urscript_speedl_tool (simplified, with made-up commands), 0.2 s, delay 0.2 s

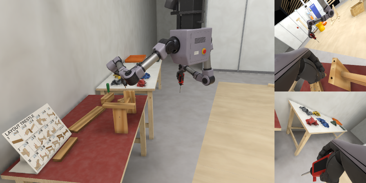R 430 620 2008, 0 100 0, -35 0 94, 31, tips -7 20 121, 22 61 123, 5 70 125, -14 78 122, -32 66 110. L -134 524 1632, 1 100 8, -84 5 -54, 0, tips 15 -38 124, 21 -51 125, 5 -52 126, -12 -42 56, -28 -40 52. Base. Camera 801, -2 34 94, 100 6 0

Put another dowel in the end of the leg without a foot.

right: speedl(in_tool([0.000, 0.000, 0.000, 0.00, 0.00, 0.00]), a=5)
right: rq_move(212)
right: set_thumb([0.000, 0.000, 0.000])
right: set_index([0.000, 0.000, 0.000])
right: set_middle([0.000, 0.000, 0.000])
right: set_ring([0.000, 0.000, 0.000])
right: set_little([0.000, 0.000, 0.000])
left: speedl(in_tool([0.008, 0.009, 0.014, 0.00, 0.00, 0.00]), a=5)
left: rq_move(255)
left: set_thumb([0.000, 0.000, 0.000])
left: set_index([0.000, 0.000, 0.000])
left: set_middle([0.000, 0.000, 0.000])
left: set_ring([0.000, 0.000, 0.000])
left: set_little([0.000, 0.000, 0.000])
set_base([0.000, 0.000, 0.00])
